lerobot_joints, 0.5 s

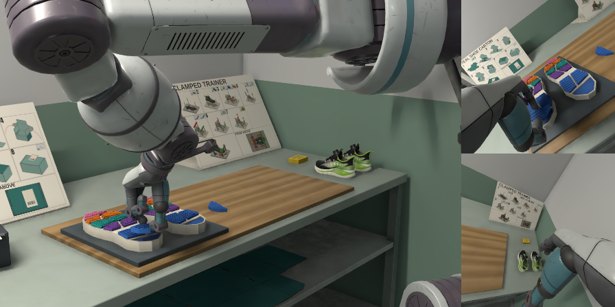R joints 72 48 -49 120 -130 96 -125, 651 -183 333, 0 0 -100, 100 0 0, 119, tips 21 -14 152, 30 130 154, 6 130 155. L joints 83 105 -113 137 19 -51 88, 353 504 70, 0 0 -100, -91 -42 0, 11, tips 24 -35 133, 26 -79 135, 9 -55 79. Torso joints 555. Base. Camera -873 719 539, 92 -30 -24, -31 -95 0
{"right_j1.pos": 72.0, "right_j2.pos": 47.9, "right_j3.pos": -48.9, "right_j4.pos": 120.3, "right_j5.pos": -130.2, "right_j6.pos": 96.1, "right_j7.pos": -125.4, "right_grip.pos": 100, "right_thumb_x.pos": 21.3, "right_thumb_y.pos": -13.6, "right_thumb_z.pos": 151.9, "right_index_x.pos": 30.0, "right_index_y.pos": 129.6, "right_index_z.pos": 153.6, "right_middle_x.pos": 5.7, "right_middle_y.pos": 130.3, "right_middle_z.pos": 154.5, "left_j1.pos": 83.3, "left_j2.pos": 105.1, "left_j3.pos": -112.9, "left_j4.pos": 136.7, "left_j5.pos": 19.2, "left_j6.pos": -51.3, "left_j7.pos": 88.0, "left_grip.pos": 9, "left_thumb_x.pos": 24.1, "left_thumb_y.pos": -35.2, "left_thumb_z.pos": 133.3, "left_index_x.pos": 26.1, "left_index_y.pos": -78.8, "left_index_z.pos": 135.4, "left_middle_x.pos": 8.9, "left_middle_y.pos": -55.0, "left_middle_z.pos": 78.7, "t1.pos": 555.1, "forward.pos": 0.0, "left.pos": 0.0, "turn_left.pos": 0.0}

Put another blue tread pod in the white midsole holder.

{"right_j1.pos": 71.9, "right_j2.pos": 47.9, "right_j3.pos": -48.9, "right_j4.pos": 120.3, "right_j5.pos": -130.2, "right_j6.pos": 96.1, "right_j7.pos": -125.4, "right_grip.pos": 100, "right_thumb_x.pos": 21.2, "right_thumb_y.pos": -13.5, "right_thumb_z.pos": 151.9, "right_index_x.pos": 30.0, "right_index_y.pos": 129.5, "right_index_z.pos": 153.6, "right_middle_x.pos": 5.7, "right_middle_y.pos": 130.2, "right_middle_z.pos": 154.5, "left_j1.pos": 83.3, "left_j2.pos": 104.7, "left_j3.pos": -115.2, "left_j4.pos": 135.3, "left_j5.pos": 16.4, "left_j6.pos": -48.6, "left_j7.pos": 92.3, "left_grip.pos": 0, "left_thumb_x.pos": 24.5, "left_thumb_y.pos": -41.2, "left_thumb_z.pos": 131.0, "left_index_x.pos": 26.7, "left_index_y.pos": -73.0, "left_index_z.pos": 133.1, "left_middle_x.pos": 8.9, "left_middle_y.pos": -55.0, "left_middle_z.pos": 78.6, "t1.pos": 555.1, "forward.pos": 0.0, "left.pos": -0.1, "turn_left.pos": 0.0}
